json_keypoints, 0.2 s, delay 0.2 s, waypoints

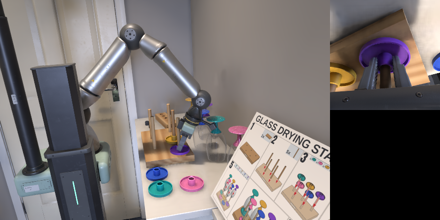R -20 -409 52, 17 39 -91, -91 41 0, 23. Base. Camera -923 -211 489, 95 -15 -28, -18 -98 -8
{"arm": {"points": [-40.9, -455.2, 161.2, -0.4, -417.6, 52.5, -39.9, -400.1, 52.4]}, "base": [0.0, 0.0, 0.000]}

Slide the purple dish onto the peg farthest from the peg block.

{"arm": {"points": [-40.8, -455.8, 160.2, 8.8, -421.5, 51.9, -48.1, -396.4, 51.7]}, "base": [-0.3, 0.0, 0.000]}
